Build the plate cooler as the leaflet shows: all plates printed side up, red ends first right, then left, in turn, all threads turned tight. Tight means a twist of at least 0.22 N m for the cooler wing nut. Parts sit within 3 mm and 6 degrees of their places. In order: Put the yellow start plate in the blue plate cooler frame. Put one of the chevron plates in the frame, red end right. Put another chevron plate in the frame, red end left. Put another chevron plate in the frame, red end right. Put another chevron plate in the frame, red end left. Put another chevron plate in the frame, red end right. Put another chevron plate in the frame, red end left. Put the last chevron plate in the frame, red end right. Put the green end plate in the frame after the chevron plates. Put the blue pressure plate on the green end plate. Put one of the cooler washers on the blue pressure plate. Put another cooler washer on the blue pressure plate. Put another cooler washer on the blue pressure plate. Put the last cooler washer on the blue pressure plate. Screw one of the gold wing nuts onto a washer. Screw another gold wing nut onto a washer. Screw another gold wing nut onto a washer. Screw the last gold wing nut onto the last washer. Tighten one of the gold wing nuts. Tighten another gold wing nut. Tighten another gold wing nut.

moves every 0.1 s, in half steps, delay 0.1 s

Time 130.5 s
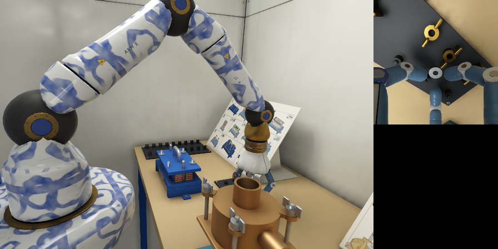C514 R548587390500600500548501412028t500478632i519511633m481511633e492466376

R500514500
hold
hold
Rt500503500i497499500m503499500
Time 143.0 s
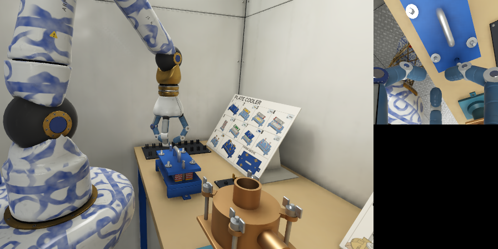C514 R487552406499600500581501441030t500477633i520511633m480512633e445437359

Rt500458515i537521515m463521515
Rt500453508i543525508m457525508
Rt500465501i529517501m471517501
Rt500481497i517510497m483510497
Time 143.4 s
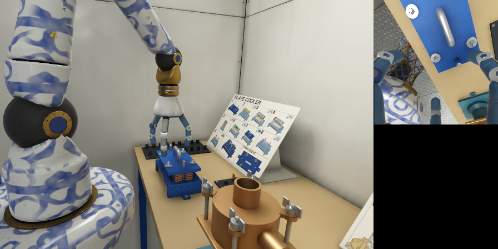C514 R487552406499600500581501441123t500430649i560535649m440535649e445437359

Ri507504498m493504498
Rt500497499
Rt500499500
R502498499t500508500i497498500m504498500
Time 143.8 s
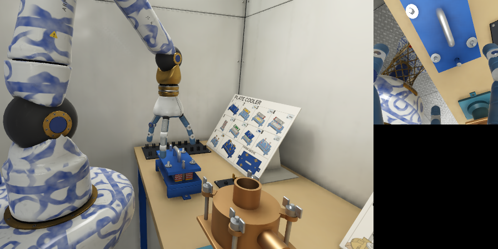C514 R487552406499600500581501441142t500418646i571541647m429541646e445437359

R509500502500498500500t500514500i491495500m509495500
R518502503500494500500i490494500m511494500
R530504508500486500500t500508500i491495500m510494500
R541506511500480500500t500506500i491495500m510494500
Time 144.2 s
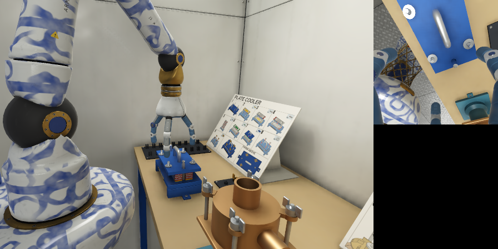C514 R489552406499600500583501444124t500431647i562536647m439535647e446437360

R552508512500476500500i491495500m510494500
R556512512500476500500t500505500i491495500m510494500
R558514514500474500500t500506500i491495500m510494500
R558516514499474498500t500507500i491494500m510494500
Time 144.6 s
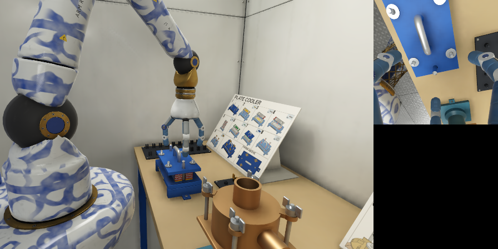C514 R500554409499600500591501459103t500437647i551530647m451528647e452440366

R558518514501474498500t500508500i491494500m510494500
R556518512501476498500t500508500i490494500m510494500
R556520512500476500500t500508500i490494500m510494500
R554522513500476500500t500508500i490494500m511494500
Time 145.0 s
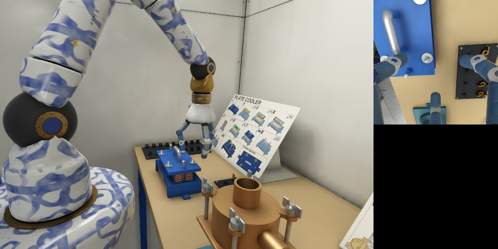C514 R512558412499600500597501477079t500447647i541523647m462521647e461444372

R554526513502476499500t500509500i489494500m511494500
R554526513501476498500t500512500i489494500m511494500
R554528513501476498500t500512500i488494500m510495500
R552528512500476500500t500512500i494497500m505497500
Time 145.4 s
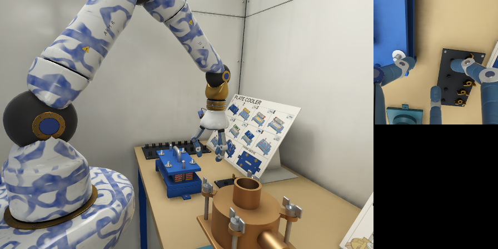C514 R524563415499600500600501495052t500459647i528516647m475515647e471450377

R552530512500476500500t500512500i494497500m504498500
R552532512501478498500t500507500i497498499m502499499
R550532512501478498500t500507498i488493496m511494496
R547532511502478499500t500503500i498499500m500499500
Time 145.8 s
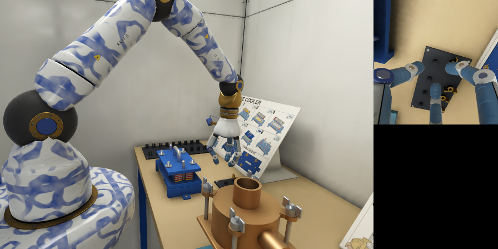C514 R535570418499600500599501512035t500472647i521513647m480512646e480458380

R542530508502482499500t500504499i496497499m504498499
R536530508501484498500t500511496i489493494m510494495
R525532505499488498500t500502500i503501500m497502501
R514530504
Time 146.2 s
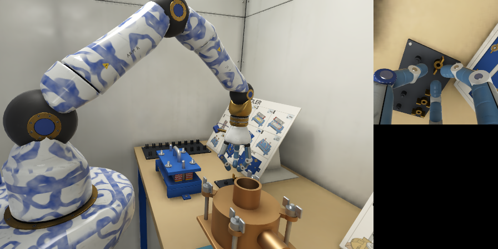C514 R543577420499600500597501525015t500480644i512507643m488507643e488466382

R507518502502498499500i509505504
Rt500498501
hold
hold
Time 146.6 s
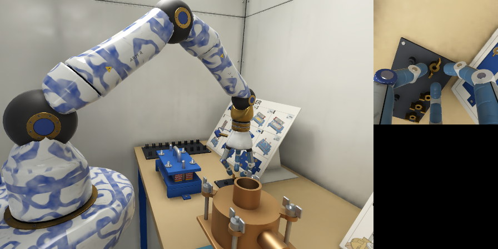C514 R545580420499600500596501527030t500477646i520511647m480511646e491469383

R500506500
R500514500
R500524500
R499526498
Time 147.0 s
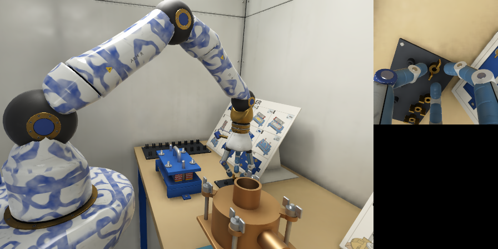C514 R545582420499600500596501527030t500477646i520511647m480512646e491470383

R499522498
R500514500
hold
R500502500
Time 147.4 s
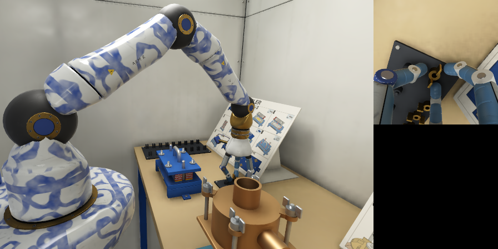C514 R545586420499600500596501527030t500477646i520511646m480511646e493472384

hold
Ri501501500
Rt500502500i498499500m502499500
Rt500504500i496498500m504498500
Rt500504500
Rt500504500i496498500m504498500
Rt500504500i496498500m504498500
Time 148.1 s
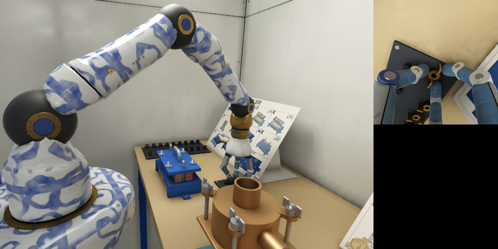C514 R545586420499600500596500527023t500480646i517509646m483510646e493472384

Rt500504500i496498500m504498500
Rt500504500i496498500m504498500
Rt500499500i496498500m504498500
Ri501500500m504497500
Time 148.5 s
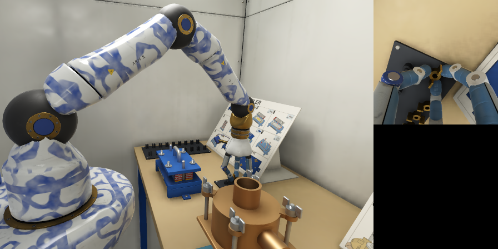C514 R545586420499600500596501527016t500483647i513508647m486508647e493472384

Ri501500500m502498500
Rt500506498i496498498m503498498
Rt500509497i491495496m505497497
R498502501t500507498m506496496
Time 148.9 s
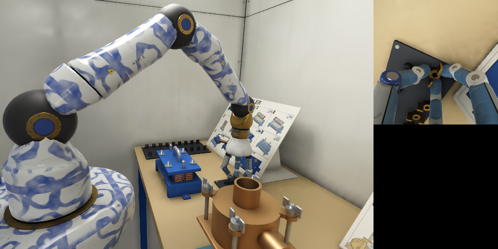C514 R545586420499600500596500527015t500483646i513508647m488507647e493472384

R498496499m507496496
R498484499498498501500
R492452500500488500500
R484424503500476500500m506497497
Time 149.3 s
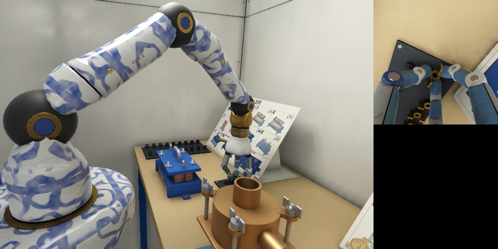C514 R544584420499600500596501528013t500484647i512508647m489507646e492471384

R470426505500458500500
R461444508500442500500
R452456508498430501500
R448458507498422501500
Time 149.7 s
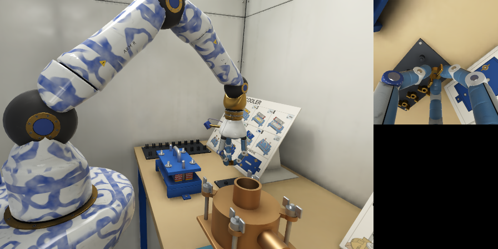C514 R538570421500600500581500559013t500484647i512508647m489507646e486462379

R446460508499420502500
R446464508501420502500
R446468508501420502500
R444468508500420500500
